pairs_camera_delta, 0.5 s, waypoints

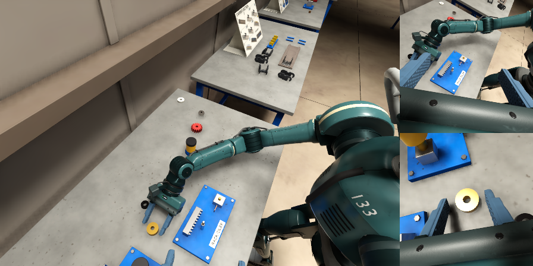R -148 299 679, -43 90 5, -85 -42 30, 58. L 9 223 354, 14 -34 93, 99 10 -11, 110. Base. Camera 736, 7 -67 -74

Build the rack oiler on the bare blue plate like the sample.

R: position x=-4 y=+9 z=+3 rotation rx=+0.0 ry=+0.0 rz=+0.2 | L: position x=+0 y=+0 z=+0 | base forward=+0 left=+0 turn_left=+0.0
